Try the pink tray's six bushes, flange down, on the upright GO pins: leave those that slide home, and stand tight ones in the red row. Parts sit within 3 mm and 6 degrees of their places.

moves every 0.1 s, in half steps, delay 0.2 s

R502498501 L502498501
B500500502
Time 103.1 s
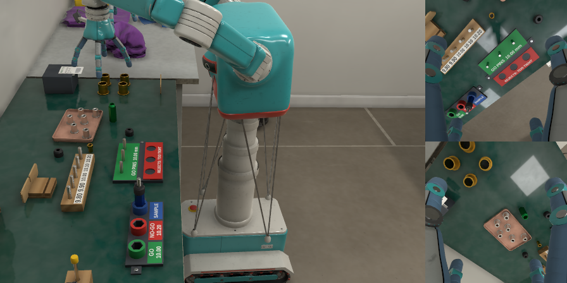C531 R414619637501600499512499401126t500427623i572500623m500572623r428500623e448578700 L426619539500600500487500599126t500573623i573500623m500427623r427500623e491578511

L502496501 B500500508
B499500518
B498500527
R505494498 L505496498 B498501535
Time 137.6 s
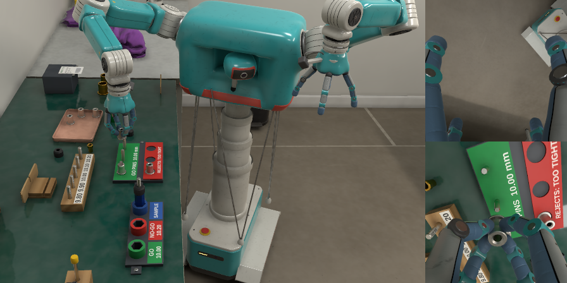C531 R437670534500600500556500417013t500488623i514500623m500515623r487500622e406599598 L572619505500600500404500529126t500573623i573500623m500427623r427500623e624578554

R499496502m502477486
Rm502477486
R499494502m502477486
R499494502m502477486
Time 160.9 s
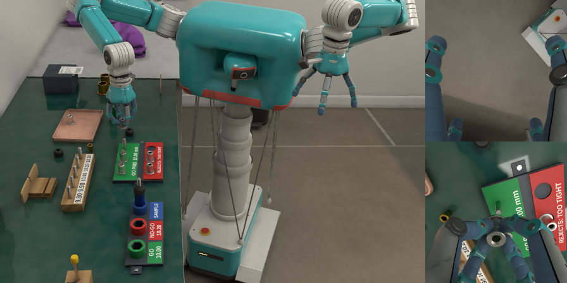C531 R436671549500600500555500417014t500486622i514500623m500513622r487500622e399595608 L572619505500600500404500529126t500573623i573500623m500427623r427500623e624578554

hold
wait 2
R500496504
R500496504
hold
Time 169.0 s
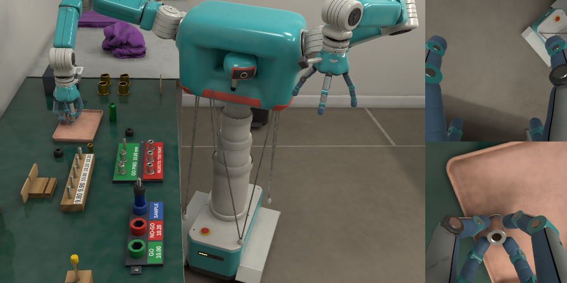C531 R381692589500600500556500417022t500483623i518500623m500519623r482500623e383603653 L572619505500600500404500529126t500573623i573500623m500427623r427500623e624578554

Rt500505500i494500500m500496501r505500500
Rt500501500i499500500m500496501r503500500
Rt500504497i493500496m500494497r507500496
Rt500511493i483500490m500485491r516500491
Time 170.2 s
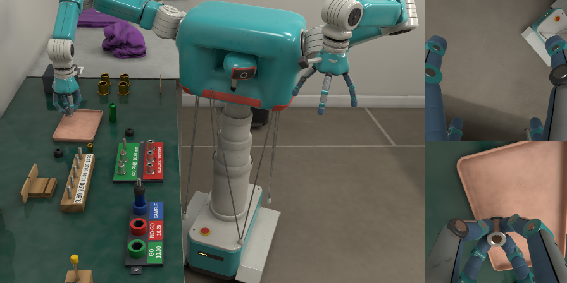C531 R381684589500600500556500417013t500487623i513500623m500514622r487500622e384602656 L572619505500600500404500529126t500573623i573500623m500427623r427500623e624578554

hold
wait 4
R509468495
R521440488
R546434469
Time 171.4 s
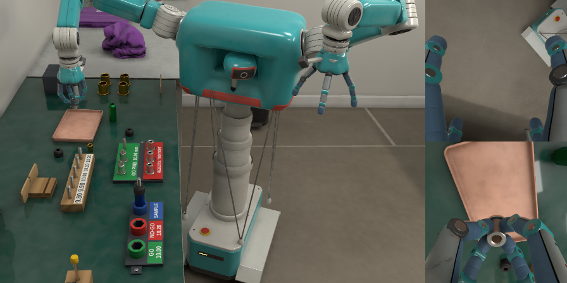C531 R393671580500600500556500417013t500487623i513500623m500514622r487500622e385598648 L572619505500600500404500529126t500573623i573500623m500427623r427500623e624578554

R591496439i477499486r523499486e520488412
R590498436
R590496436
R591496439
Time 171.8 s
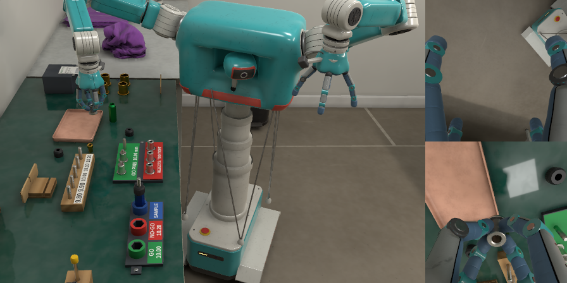C531 R412670567500600500556500417013t500487623i514500623m500514622r487500623e389595629 L572619505500600500404500529126t500573623i573500623m500427623r427500623e624578554

R586496441e542494416
R570496451e542492431
R552496465
R528498482
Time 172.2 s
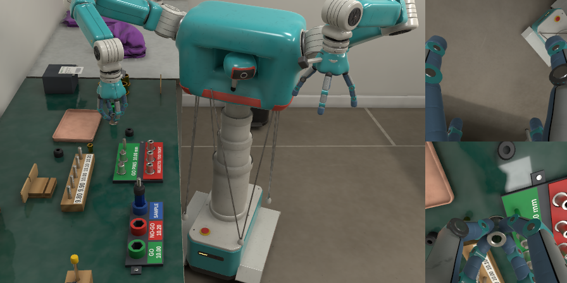C531 R431670553500600500556500417013t500487623i514500623m500514622r487500623e397594611 L572619505500600500404500529126t500573623i573500623m500427623r427500623e624578554

hold
hold
hold
Ri477499486r523499486
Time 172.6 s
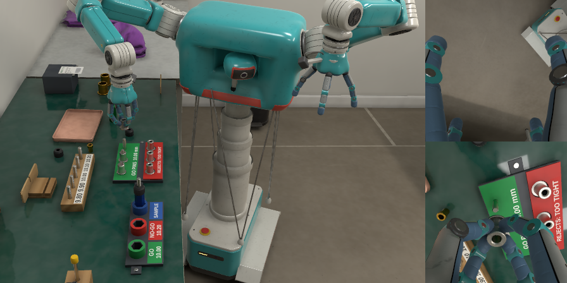C531 R436670549500600500556500417013t500487623i514500623m500514622r487500623e400594608 L572619505500600500404500529126t500573623i573500623m500427623r427500623e624578554

R501500503i477499486r523499486
R499516502i477499486r523499486
R498532504i477499486r523499486
R498540504i477499486r523499486
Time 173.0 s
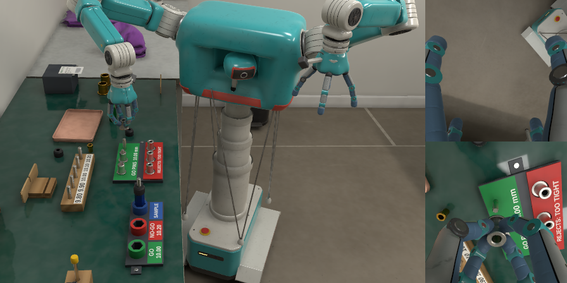C531 R436672549500600500556500417013t500487623i514500623m500514622r487500623e399595608 L572619505500600500404500529126t500573623i573500623m500427623r427500623e624578554

R499536502i477499486r523499486
R500528500i477499486r523499486
R500518500i477498486r523499486
R501510503i477498487r523498486
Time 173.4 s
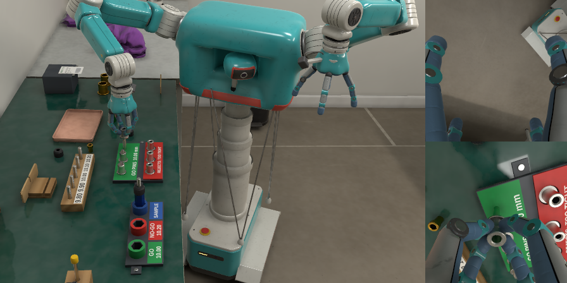C531 R436680550500600500556500417013t500487623i514500623m500514622r487500623e399599606 L572619505500600500404500529126t500573623i573500623m500427623r427500623e624578554

R501508503i477498487r523498486
Ri477498486r522498486
Ri477498486r522498486
Ri477498486r522498486
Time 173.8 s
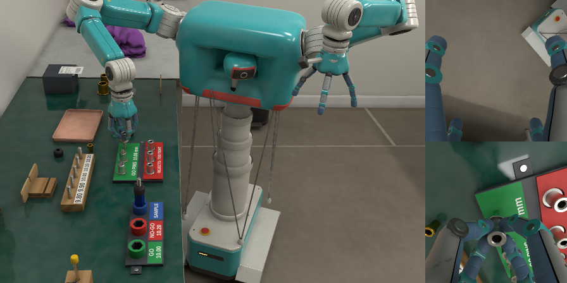C531 R436683550500600500556500417013t500487623i514500623m500514622r487500622e399600605 L572619505500600500404500529126t500573623i573500623m500427623r427500623e624578554

Ri477498486r522498486
Ri477498486r522498486
Ri477498486r522498486
R500502500i477498486r522498486
R500514500i477498486r522498486
R502524501i477498486r522498486
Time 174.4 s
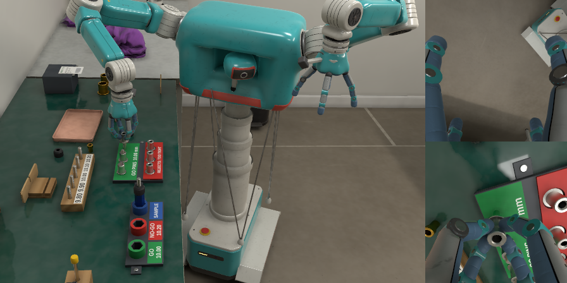C531 R436683550500600500556500417013t500487623i514500623m500514622r487500622e399600605 L572619505500600500404500529126t500573623i573500623m500427623r427500623e624578554

R502528501i477498486r522498486
R500526500i477498486r522498486
R502520501i477498486r522498486e503506493
R502512501i477498485r522498486
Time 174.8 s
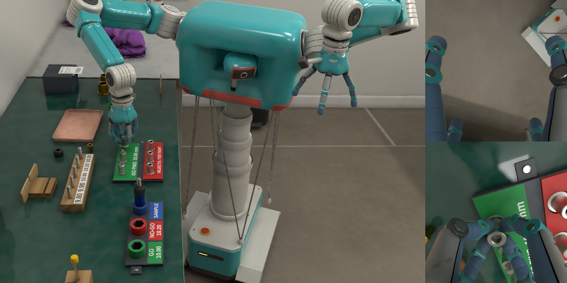C531 R436688550500600500556500417013t500487623i514500623m500514622r487500622e399603604 L572619505500600500404500529126t500573623i573500623m500427623r427500623e624578554

Ri477498485r522498486
Ri477498486r522498486
Ri477498486r523498486
Ri477498486r522498486
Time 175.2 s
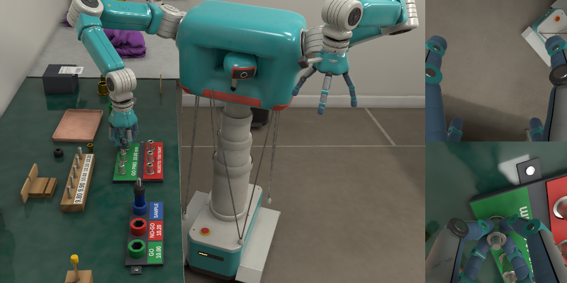C531 R436690550500600500556500417015t500486623i514500623m500515622r486500623e400603603 L572619505500600500404500529126t500573623i573500623m500427623r427500623e624578554

Rt500508496i488499494m500489494r512499494
Rt500499500i499500500m500499500r501500500
Rt500499500i501500500m500501500r499500500
Rt500498500i502500500m500503500r498500500
Rt500497499i503500499m500504499r497500499
Rt500494499i506500499m500506500r494500499
R499482502t500494500i506500500m500504501r494500500
R499456502r496500501
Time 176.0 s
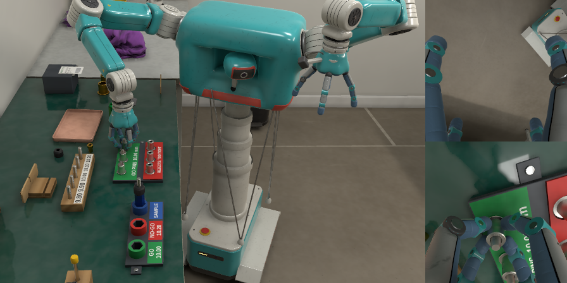C531 R436691550500600500556500417023t500482622i518500623m500519622r482500622e400603603 L572619505500600500404500529126t500573623i573500623m500427623r427500623e624578554

R501428503m500501501
R503406504
R501392503e503450526
R501388503e506450525
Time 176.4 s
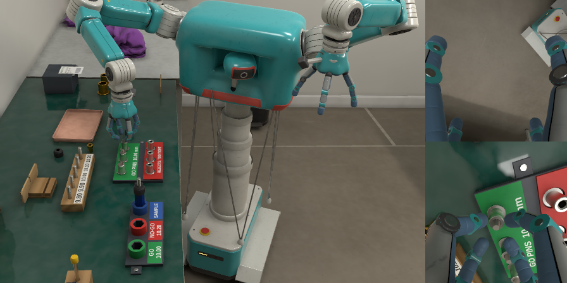C531 R436677550500600500555500417030t500478623i522500623m500521623r478500623e399598607 L572619505500600500404500529126t500573623i573500623m500427623r427500623e624578554

R501396503e506460520
R501418503e506470516
R499446502
R499474502
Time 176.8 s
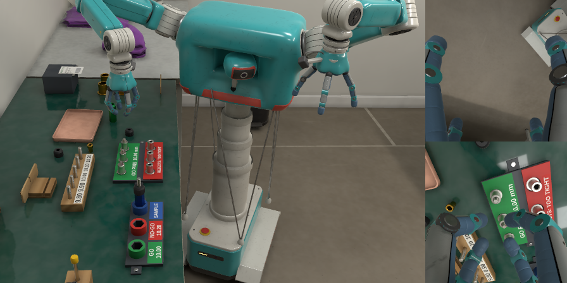C531 R436656550500600500556499417030t500478623i522500623m500521623r478500623e400589612 L572619505500600500404500529126t500573623i573500623m500427623r427500623e624578554

hold
hold
hold
hold
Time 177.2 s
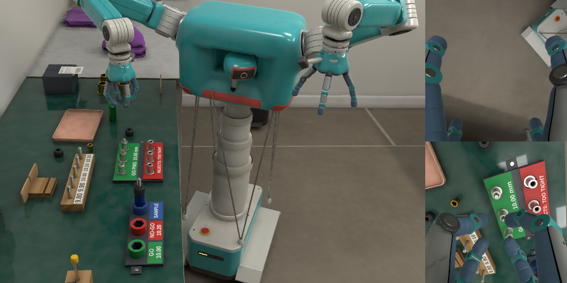C531 R436653550500600500556500417030t500478623i522500623m500521623r478500623e400588612 L572619505500600500404500529126t500573623i573500623m500427623r427500623e624578554

hold
hold
hold
hold
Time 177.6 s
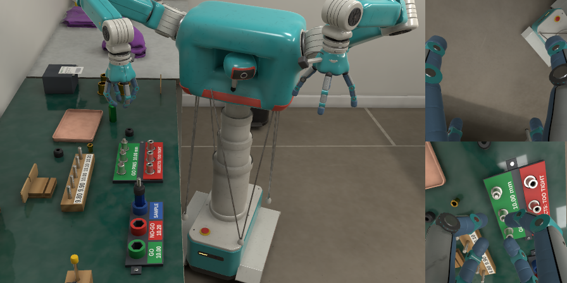C531 R436653550500600500556500417030t500478623i522500623m500521623r478500623e400588612 L572619505500600500404500529126t500573623i573500623m500427623r427500623e624578554

hold
hold
hold
hold
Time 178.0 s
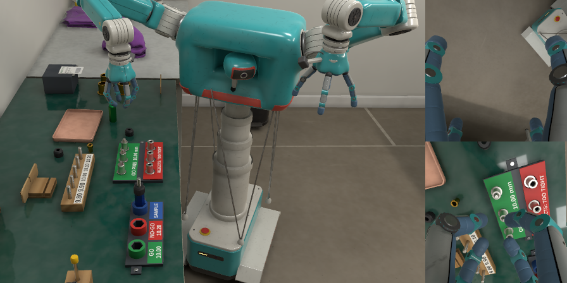C531 R436653550500600500556500417030t500478623i522500623m500521623r478500623e400588612 L572619505500600500404500529126t500573623i573500623m500427623r427500623e624578554

done
